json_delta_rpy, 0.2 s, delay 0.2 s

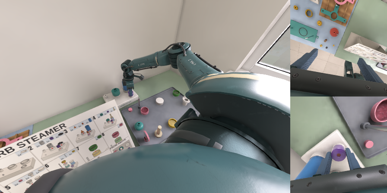R 546 -334 85, 1 1 -100, -86 51 0, 38. L 437 367 434, 0 0 -100, 0 -100 0, 110. Base. Head -43 46. Camera 88 -55 576, 51 -48 -72, -68 -73 0

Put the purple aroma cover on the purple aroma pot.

{"right": {"position": {"x": -1.3, "y": 0.0, "z": 13.0}, "rotation": {"roll": -0.4, "pitch": 0.3, "yaw": 0.0}, "grip": 0.48}}
